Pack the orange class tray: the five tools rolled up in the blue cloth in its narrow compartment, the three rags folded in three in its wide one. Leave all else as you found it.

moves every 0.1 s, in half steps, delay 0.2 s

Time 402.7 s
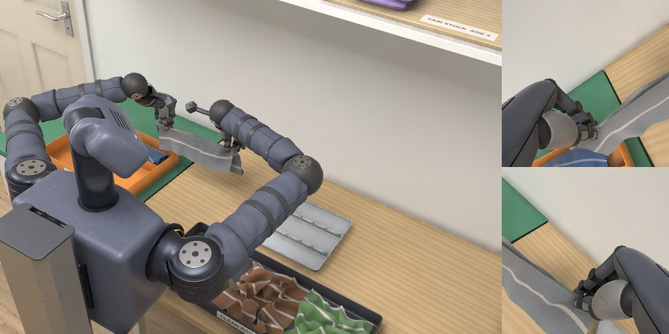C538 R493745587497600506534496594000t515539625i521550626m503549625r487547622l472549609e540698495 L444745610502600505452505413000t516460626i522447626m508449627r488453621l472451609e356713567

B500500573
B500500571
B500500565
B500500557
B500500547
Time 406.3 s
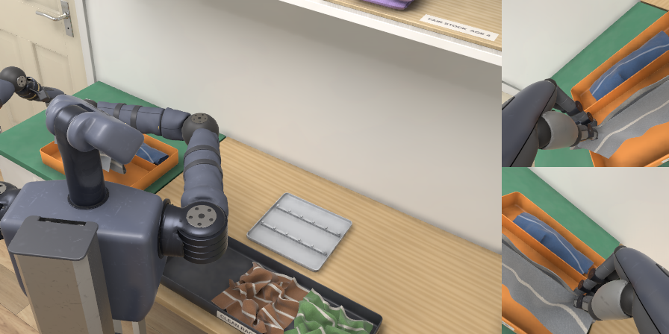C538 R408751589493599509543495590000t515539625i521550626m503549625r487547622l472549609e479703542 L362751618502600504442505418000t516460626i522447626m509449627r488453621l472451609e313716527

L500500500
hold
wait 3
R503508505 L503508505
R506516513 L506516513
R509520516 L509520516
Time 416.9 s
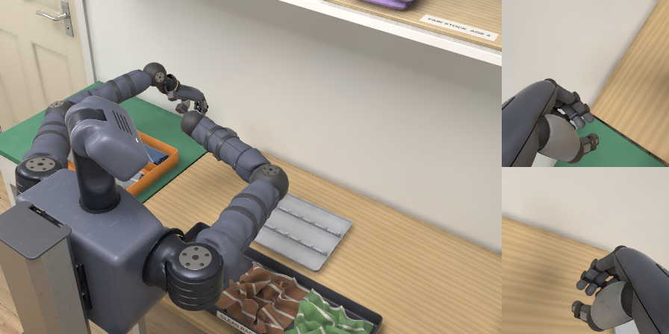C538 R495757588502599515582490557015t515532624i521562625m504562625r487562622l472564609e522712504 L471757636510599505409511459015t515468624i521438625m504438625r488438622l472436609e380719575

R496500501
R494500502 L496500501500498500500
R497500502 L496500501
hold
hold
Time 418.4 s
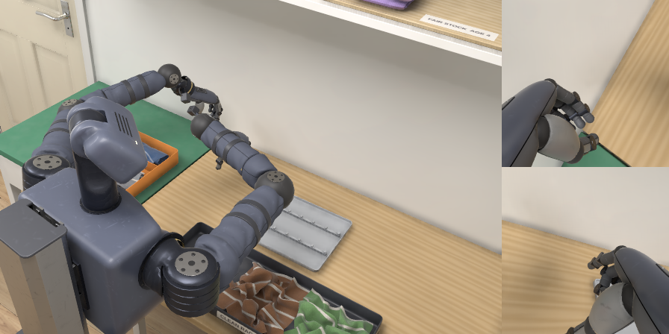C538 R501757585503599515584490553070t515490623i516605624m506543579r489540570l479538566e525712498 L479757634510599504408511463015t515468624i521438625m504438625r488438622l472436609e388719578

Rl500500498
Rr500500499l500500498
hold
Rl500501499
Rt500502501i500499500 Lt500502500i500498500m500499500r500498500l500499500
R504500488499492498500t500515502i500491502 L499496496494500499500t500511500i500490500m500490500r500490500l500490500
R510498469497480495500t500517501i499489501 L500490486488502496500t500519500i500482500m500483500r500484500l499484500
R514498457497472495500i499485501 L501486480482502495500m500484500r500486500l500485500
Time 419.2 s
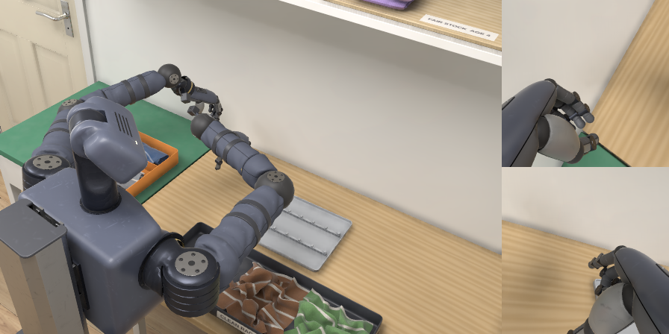C538 R501757585503599515584490553071t515488623i515605624m506544574r490540567l479539559e525712498 L479757634510599504408511463015t515468624i521438625m504438625r488438622l472435609e388719578

R515498451495470496500t500510500i500488500 L500484478481502494500r500490500l500490500
R513498452494470495500t500507500i500488500 L500484478481502494500r500495500
R513498455494470495500t500508500i500489500 L498486479479502495500
R513498455495470493500i500495500 L498488479479502495500
R517498454495470493500t500504500i500495500e545488452 L499486481481504494500
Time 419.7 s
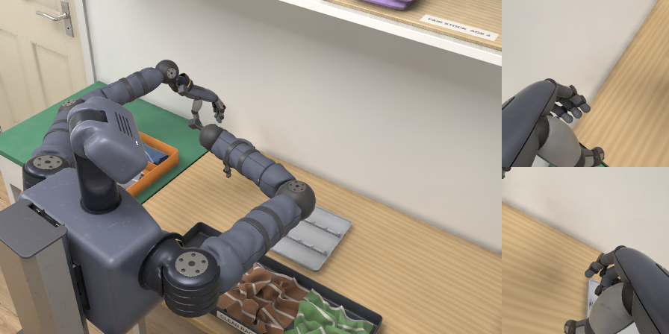C538 R505757574505599512569488572042t515508624i515586625m506544574r490540567l479539559e538711488 L479754629514598489408509463051t515486624i521420625m504420625r488420622l472417609e388720578

R517498454494470495500t500503500e542486452 L501486480481504494500
R514498454494470495500t500501500i500496500r500500499e539490451 L500486478479502495500e503502501
R512500453494470495500t501509499i501490499m500500498r500500498l500500499e535496452 L500488478479502495500
R513498455494470495500t500502500i500497500m501500500r500500499l501500500e534494447 L499486481481502494500e500500500
R516498455495470496500i500502500m500500501l500500501e532490447 L501486480481502494500e503504501
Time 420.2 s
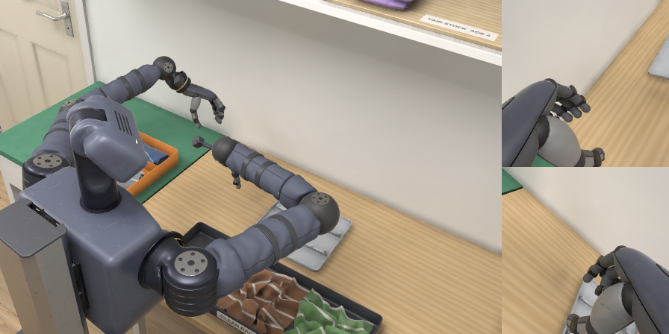C538 R509756561508599509545488589031t515515624i515578625m506544574r490540566l479539559e550709476 L479750623519594470407507463052t515487624i521420625m504420625r488419622l472417609e389720578

R514500454494470495500t500497500r500500501 L498488479479502495500
R514498454495470493500t500498500 L500486478479502495500
R514498454495470493500 L500488478479502495500
R514498454495470496500 L500488478481502494500
R513498455495470496500 L500488478481502494500
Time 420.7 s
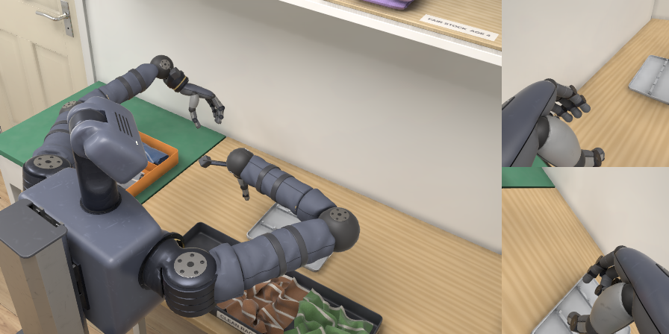C538 R513756549511599507517491598029t515516624i515577625m506544575r490540566l478539560e558707461 L479746617524585453407506464052t515487624i521420625m504420625r488419622l472417609e389721578

R511504456497470492500 L500488478478504493500
R508512456500470490500 L501490477476504493500
R507518457502468492500 L500490476474502494500
R507520457504468492500 L499490474474502494500
R507520457504470492500 L499490474476504493500
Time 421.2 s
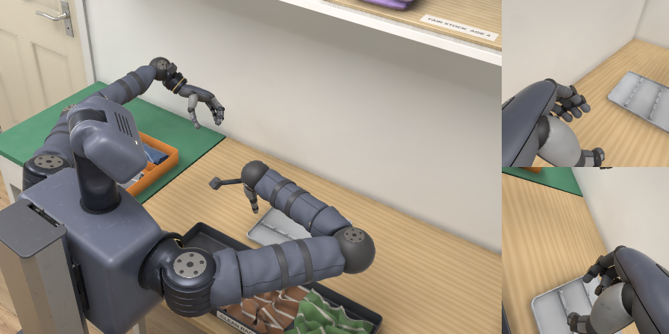C538 R516757537516598508488494599029t515516624i515577625m506544575r490540566l478539560e563707446 L480742610527572437406505465052t515487624i521420625m504420625r488419622l472417609e389723578

R506520455503470491500 L502490474477504494500
R507520457503470491500e503498444 L502490474477502494500
R507520457504470492500 L501490473474502494500
R507518457504470492500 L501490473474502494500
R507520457503470491500 L501490473476504493500
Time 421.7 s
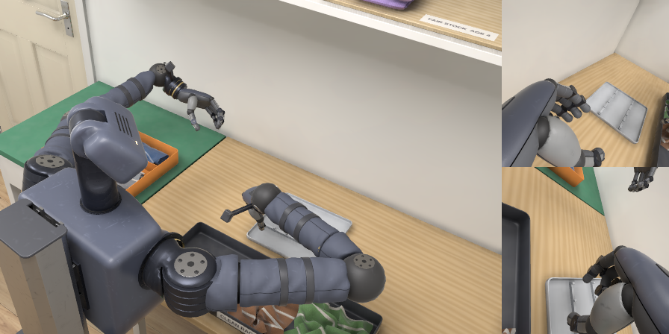C538 R518762525521596517460492591029t515516624i515577625m506544575r490540566l478539560e566709430 L480739602529554421406502467052t515487624i521420625m504420625r488419622l472417609e389727577

R507520457503468491500 L502492474476504493500
R507520457503468491500 L502492474474502494500
R508520456503470491500 L502490472474502494500e489514495
R508520456503470491500 L501490473476504493500e493518493
R507520457503468491500 L501492473476504493500e498530489
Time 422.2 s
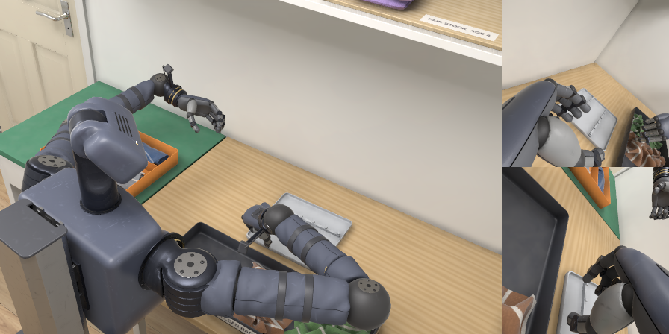C538 R520768514522594528434494575029t515516624i515577625m506544575r490540566l478539560e565710415 L480736595530532410405501469052t515487624i521420625m504420625r488419622l472417609e388733575

R508520458503468491500 L502492472474502494500e498540487
R506514469503478493500 L501494480481502496500e499530488
R503506486501490497500
hold
R501500502500500500500 L500502500
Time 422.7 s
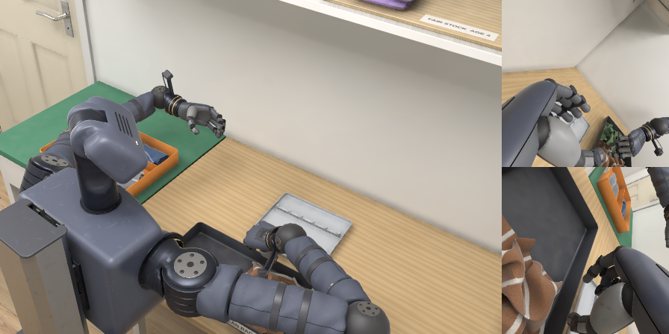C538 R522772503521591536417497555029t515516624i515577625m506544575r490540566l478539560e562710403 L481733587529509405404500471052t515487624i521420625m504420625r488419622l472417609e386740573

hold
hold
hold
R496510498495510503500t500501500
R493520497490520507500t500507500i500494500m500500499r500500499l501500499
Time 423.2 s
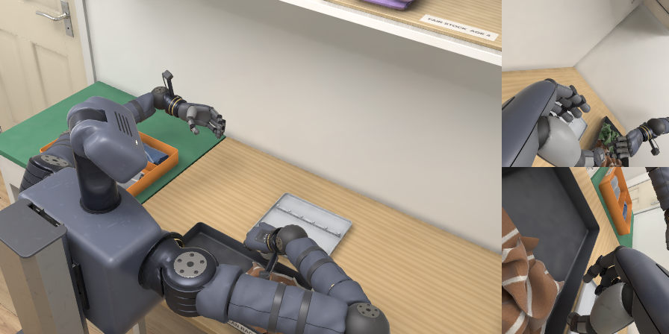C538 R522773503521591537416497554029t515516624i515577625m506544575r490540566l478539560e562710402 L481732587528509405404500472052t515487624i521420625m504420625r488419622l472417609e386740573

R492524496487526509500t500503500i500497500m500500499r499500500l501500500
R494524495487526509500t500507499i500493499r500500499l500500499
R495524496487526509500t500499500i499500500m500500501r500500501l500499500
R495524496488524508500i500501500m500500501
R498524497493514505500
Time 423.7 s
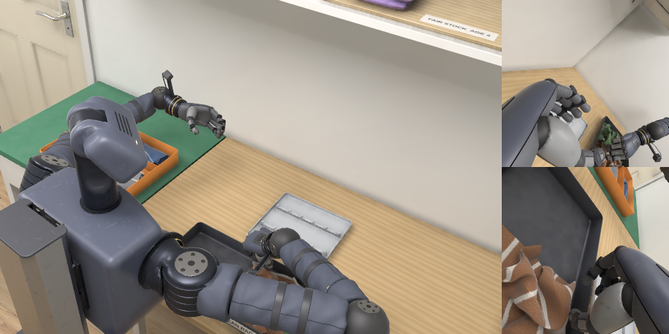C538 R521778501520595523429498570021t515522624i515572625m506543574r490540566l479539559e563712405 L481732587528509405404500472052t515487624i521420625m504420625r488419622l472417609e386740573

R499524498497504502500
R499522498l500501500
R500522500
R500522500
R500522500
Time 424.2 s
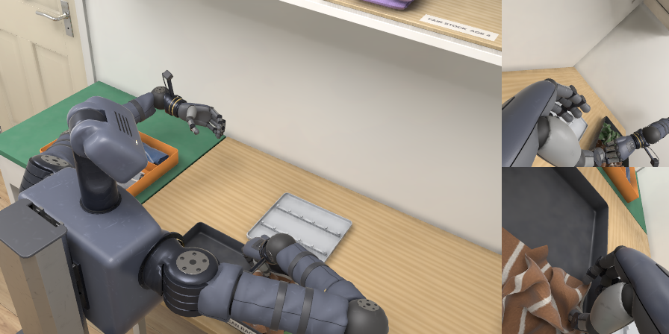C538 R520785500519597517435500576024t515520624i515574625m506543574r490540567l479539560e563714408 L481732587528509405404500472052t515487624i521420625m504420625r488419622l472417609e386740573

R500512500
hold
R500500500
hold
Rt500504500i500496500
hold
Rt500504500i500496500
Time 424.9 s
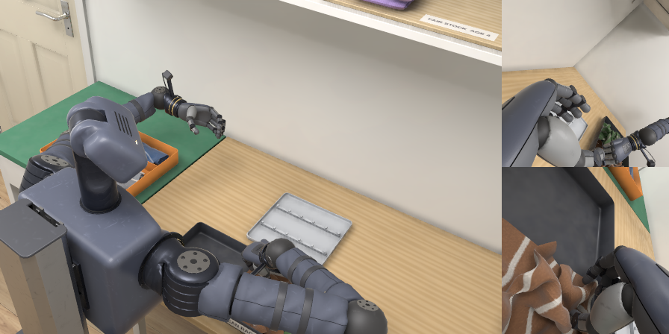C538 R520788501519597517435500576024t515520624i515574625m506543574r490540567l478539560e564716409 L481732587528509405404500472052t515487624i521420625m504420625r488419622l472417609e386740573

Rt500504500i500496500
Ri500496500
Rt500503500i500496500
Rt500503500i500496500
Rt500503500i500496500
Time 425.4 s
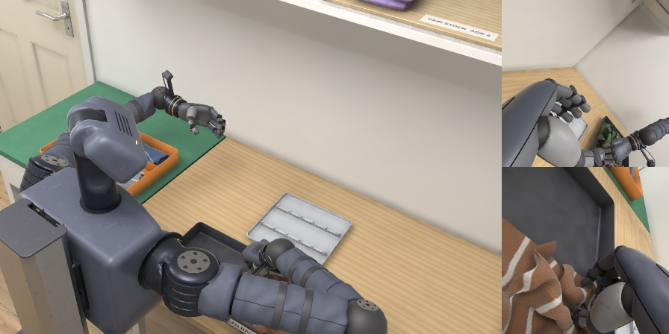C538 R520788501519597517435500576016t515525624i516569625m506543574r490540567l478539560e564716409 L481732587528509405404500472052t515487624i521420625m504420625r488419622l472417609e386740573

Rt500504500i500495500
Ri500495500
Rt500504500i500495500
Rt500504500i500495500
Ri500495500
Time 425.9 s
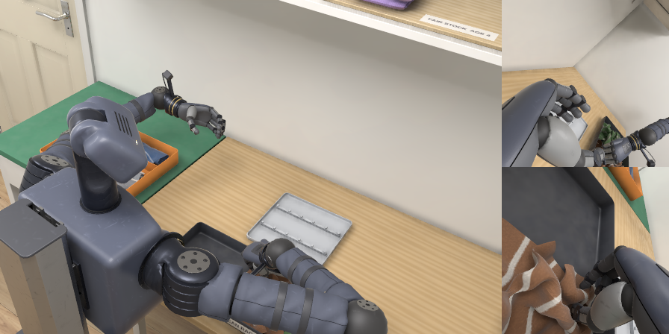C538 R520788501519597517435500576009t515530624i516563626m506543574r490540567l478539560e564716409 L481732587528509405404500472052t515487624i521420625m504420625r488419622l472417609e386740573

Rt500504500i501495500
Rt500504500i501494500
Rt500504500i501494500
Rt500505500i501494499
Rt500505500i501493498
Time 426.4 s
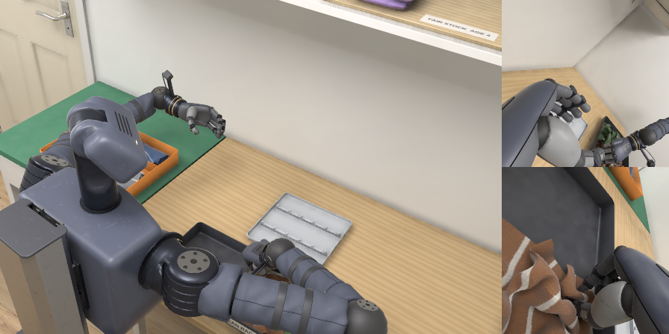C538 R520788501519597517435500576001t515534624i516556626m506543574r490540567l478539560e564716409 L481732587528509405404500472052t515487624i521420625m504420625r488419622l472417609e386740573

Rt500506500i501493498
Rt499507499i500495498
Rt500507499
Rt500511497i501491497m500500499r500500499
Rt502522491i504479491m500500497r500500497l501500498
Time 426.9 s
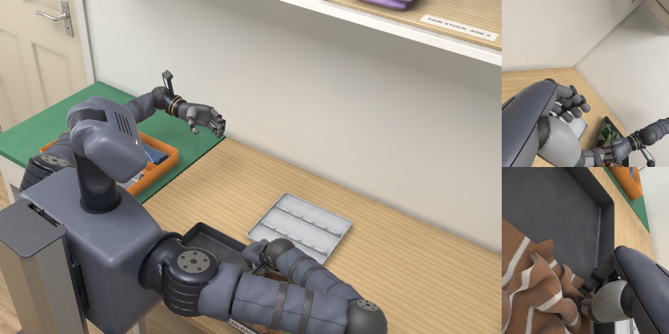C538 R520788501519597517435500576000t515537626i517553626m506543574r490540567l478539560e564716409 L481732587528509405404500472052t515487624i521420625m504420625r488419622l472417609e386740573

Rt504532484i507467483
Rt504535482i507465481m500500497r500500497l501500497
Rm500500497r500500497
Rm500500497r500500497l500500498
Rm500500497r500500497l500500498
Rm500500497r500500497l500500498
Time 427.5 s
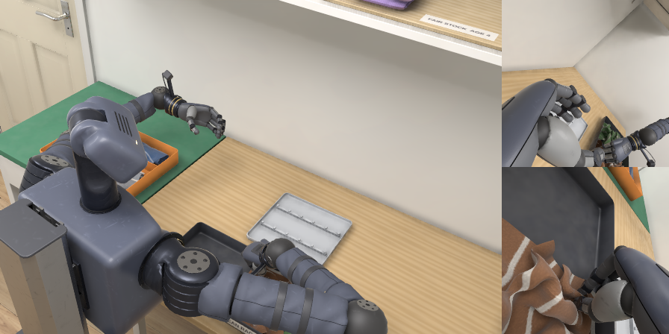C538 R520788501519597517435500576000t515538625i517552626m506544570r490540562l479539556e564716409 L481732587528509405404500472052t515487624i521420625m504420625r488419622l472417609e386740573

Rm500500497l500501498
Rm500500497r500501497l500501498
Rm500500497l500501498
Rl500501498
Rm500501498r500501499
Rl500501499
Rr499501499
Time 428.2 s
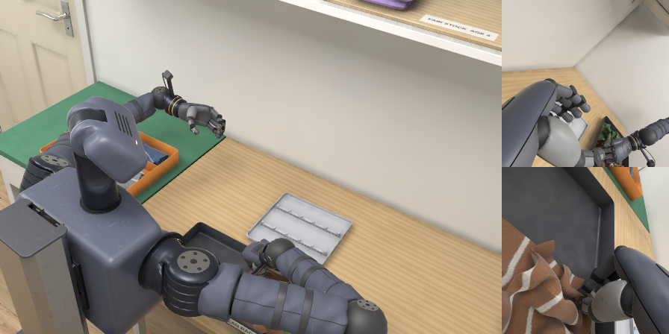C538 R520788501519597517435500576000t515538625i517552626m506544564r490541557l478541552e564716409 L481732587528509405404500472052t515487624i521420625m504420625r488419622l472417609e386740573

Rr499501499
hold
Rr500502499
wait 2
R500492500
R500484500
R500480500
R500480500
R500480500e499486503
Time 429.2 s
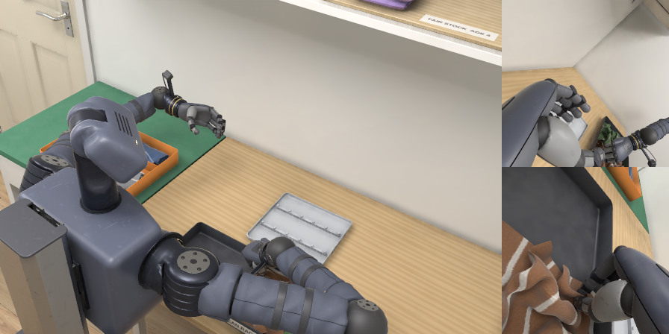C538 R520787501519597517435500576000t515538625i517552626m506545563r490543556l478542551e564715409 L481733587528509405404500472052t515487624i521420625m504420625r488419622l472417609e386740573

R497480499
R494472499
R493466497
R493462497
R493462497
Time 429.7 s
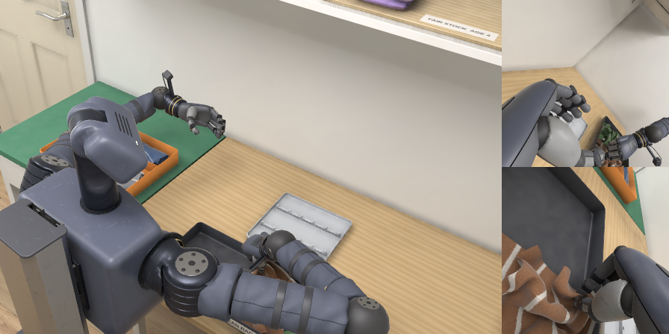C538 R520781500519597517435500576000t515538625i517552626m506545563r490543556l478542551e564712408 L481733587528509405404500472052t515487624i521420625m504420625r488419622l472417609e386740573

R495462496
R495464496
R496478498
hold
hold
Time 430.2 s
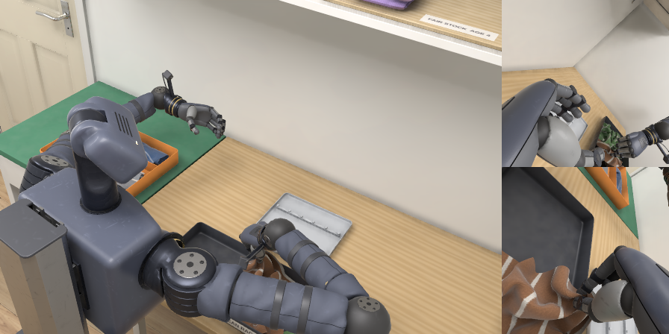C538 R518771500519597517435500576000t515538625i517552626m506545563r490543556l478542551e563709406 L481732587528509405404500472052t515487624i521420625m504420625r488419622l472417609e386740573

hold
hold
hold
R492482506
R486464512499498503500
R485456513499496506500
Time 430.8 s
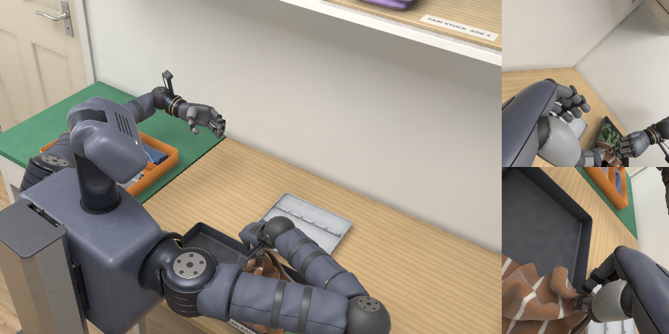C538 R518770500519597517435500576000t515538625i517552626m506545563r490543556l478542551e563709406 L481732587528509405404500472052t515487624i521420625m504420625r488419622l472417609e386740573

R485456513499496506500
R483458511
R483458511499498503500e502476521
R485458513499496506500
R485458513499496506500
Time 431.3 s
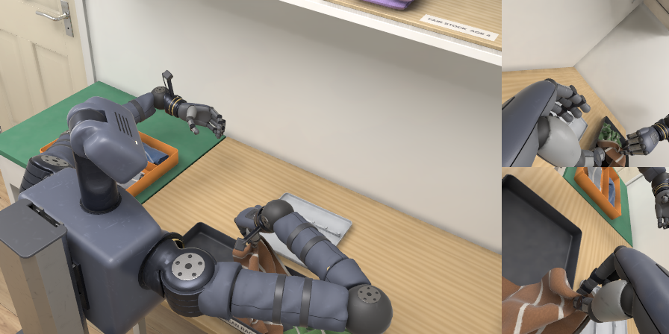C538 R514759503516597517433498574000t515538625i517552626m506545563r490543556l478542551e564705410 L481732587528509405404500472052t515487624i521420625m504420625r488419622l472417609e386740573

R483458514499496506500
R483458514
R485458513499498503500
R485458513499496506500
R487454516498496508500
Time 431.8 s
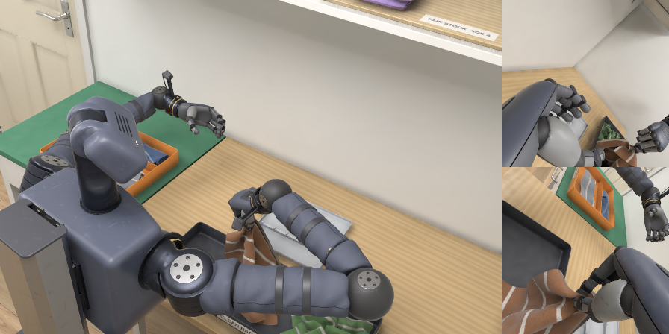C538 R509747506511598516431496572000t515538625i517552626m506545563r490543556l478542551e564700416 L481732587528509405404500472052t515487624i521420625m504420625r488419622l472417609e386740573

R492448520497496509500
R491446523497496509500e498478526
R491446523498496511500e497478524
R491446523498496511500
R491446523497496509500
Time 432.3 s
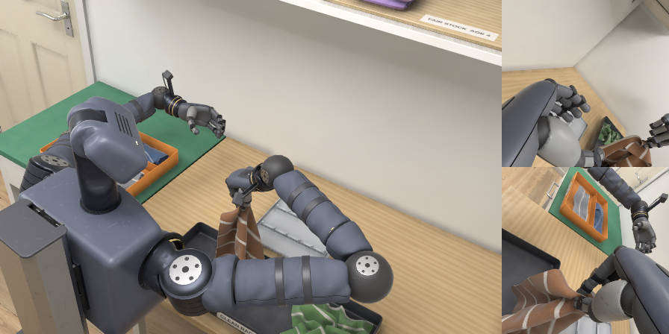C538 R506734511503599514429492570000t515538625i517552626m506545563r490543556l478542551e564695422 L481733587528509405404500472052t515487624i521420625m504420625r488419622l472417609e386740573

R491448523497496509500
R491448523498496511500
R491448523498496511500 L500500500
R491448523497496509500e493478529
R491446523497496509500
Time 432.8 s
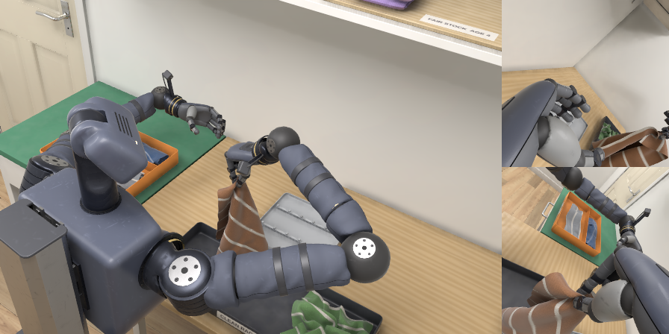C538 R503720517493599512427487567000t515538625i517552626m506545563r490543556l478542551e563691430 L481733587528509405404500472052t515487624i521420625m504420625r488419622l472417609e386740573

R493448524497496509500
R495454525497496509500
R498462526497496509500
R501464526498498508500
R501464526497498507500
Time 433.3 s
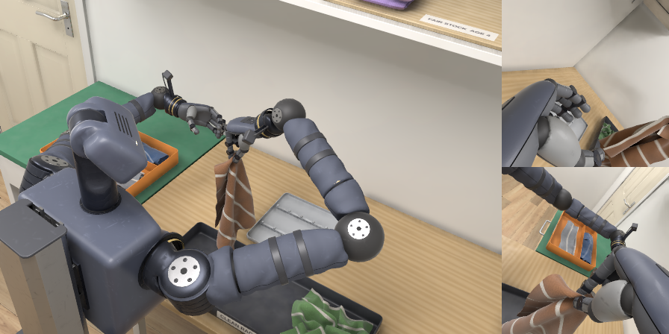C538 R500706524484598508426482565000t515538625i517552626m506545563r490543556l478542551e561686439 L481732587528509405404500472052t515487624i521420625m504420625r488419622l472417609e387740573

R500464524497496507500
R498464526497496507500
R499464527497498509500e487486531
R501464526497498509500e486484529
R501464526497498507500
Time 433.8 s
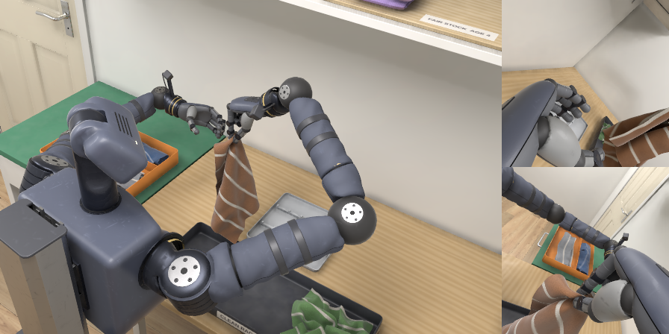C538 R500696531476597505425479563000t515538625i517552626m506545563r490543556l478542551e559684448 L481732587528509405404500472052t515487624i521420625m504420625r488419622l472417609e387740573

R501466526497496507500
R499466527497496507500
R500466524497498507500
R500478514499498506500
hold
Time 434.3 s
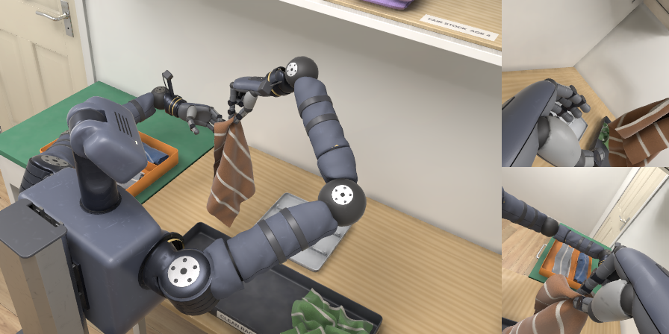C538 R500686538469595501425475562000t515538625i517552626m506545563r490543556l478542551e554681457 L481732587528509405404500472052t515487624i521420625m504420625r488419622l472417609e386740573

R499500498500500500500
hold
hold
R500500500
hold
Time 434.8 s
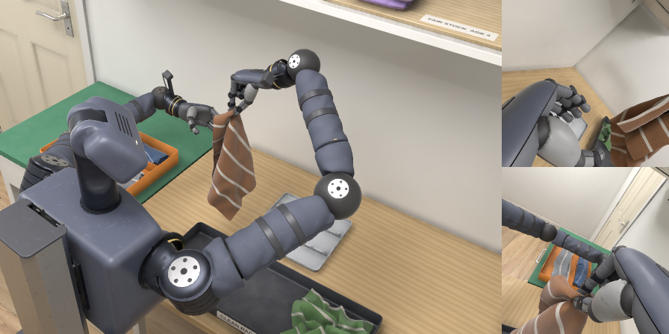C538 R500683540467594500425474561000t515538625i517552626m506545563r490543556l478542551e553680459 L481732587528509405404500472052t515487624i521420625m504420625r488419622l472417609e386740573

hold
hold
hold
hold
hold
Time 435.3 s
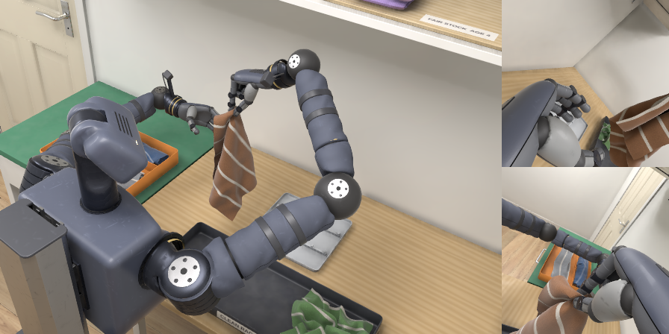C538 R500683540467594500425474561000t515538625i517552626m506545563r490543556l478542551e553680459 L481732587528509405404500472052t515487624i521420625m504420625r488419622l472417609e387740573

hold
hold
hold
hold
hold
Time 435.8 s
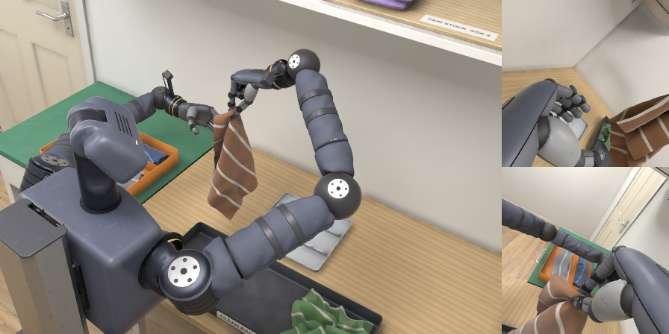C538 R500683540467594500425474561000t515538625i517552626m506545563r490543556l478542551e553680459 L481732587528509405404500472052t515487624i521420625m504420625r488419622l472417609e387740573

hold
hold
hold
hold
hold
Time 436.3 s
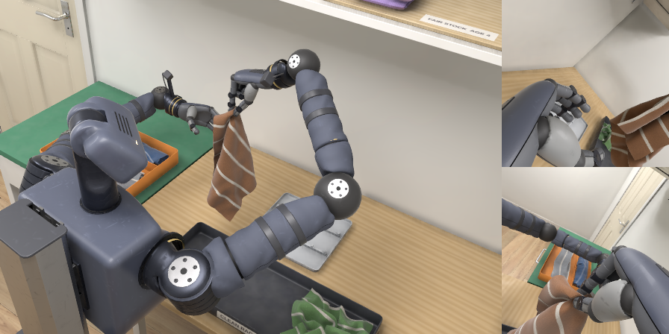C538 R500683540467594500425474561000t515538625i517552626m506545563r490543556l478542551e553680459 L481732587528509405404500472052t515487624i521420625m504420625r488419622l472417609e386740573

hold
hold
hold
hold
hold
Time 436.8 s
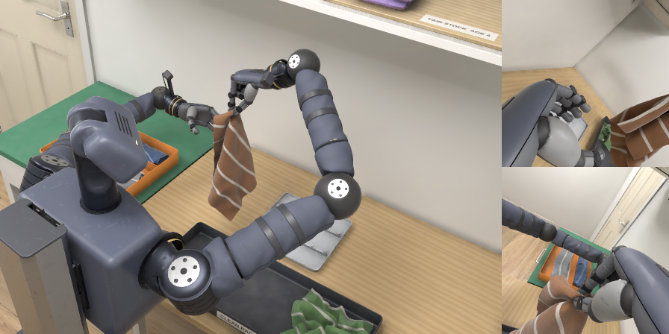C538 R500683540467594500425474561000t515538625i517552626m506545563r490543556l478542551e553680459 L481732587528509405404500472052t515487624i521420625m504420625r488419622l472417609e386740573

hold
hold
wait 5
L514498485499506498500t500494500i500508500m500508500r500508500l500508500
L527496472497512499500i500510500m500510500r500510500l500510500
L533496467497514499500t500494500i500505500m500505500r500505500l500505500
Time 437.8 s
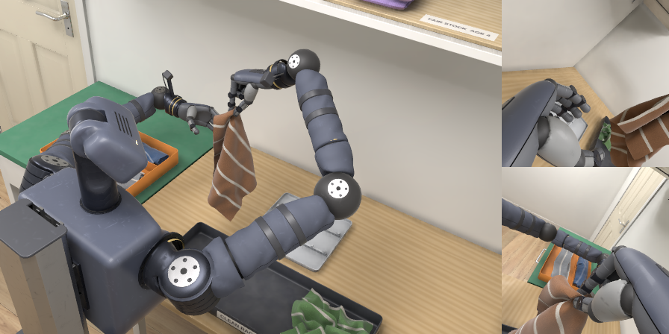C538 R500683540467594500425474561000t515538625i517552626m506545563r490543556l478542551e553680459 L481732587528509405404500472052t515487624i521420625m504420625r488419622l472417609e387740573

L533496467498512501500t500496500i500504500m500504500r500504500l501504500
L533496467498514501500t500497500r500502500
L531496467497514499500t500497500
L531498467497514499500t499500500i500499500m501500500l500501500
L532498469497514499500t500495499i500502500m500502500
